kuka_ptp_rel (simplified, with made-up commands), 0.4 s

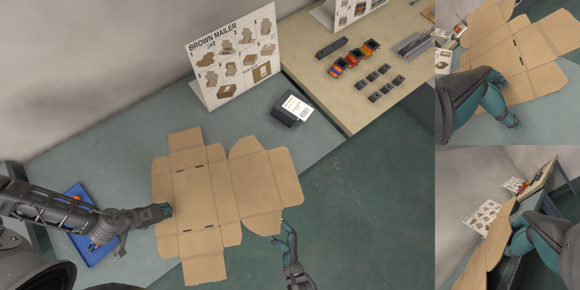R joints -29 33 -27 92 -1 32 93, 299 -124 856, 24 95 -19, 97 -23 5, 13, tips 15 33 125, 21 60 125, 4 61 125, -12 61 121. L joints 6 74 -89 125 -28 -36 73, 137 240 805, -10 9 -99, -77 62 13, 89, tips 15 6 124, 21 -99 125, 4 -98 126, -13 -100 122. Torso joints 500. Base. Head 26 69. Camera 210 25 1639, 33 16 -93, 44 -90 0

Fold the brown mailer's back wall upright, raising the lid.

R: PTP_REL {A1 -12.92, A2 1.26, A3 5.32, A4 23.00, A5 -0.91, A6 -12.58, A7 -7.24}
R: GRIP(13.5)
R: SET_thumb({thumb_x -0.6, thumb_y 0.0, thumb_z -1.1})
R: SET_index({index_x 0.0, index_y 1.0, index_z 0.0})
L: PTP_REL {A1 0.05, A2 0.06, A3 0.02, A4 0.03, A5 -0.02, A6 0.12, A7 -0.06}
L: GRIP(93.1)
L: SET_middle({middle_x 0.3, middle_y -1.1, middle_z -0.9})
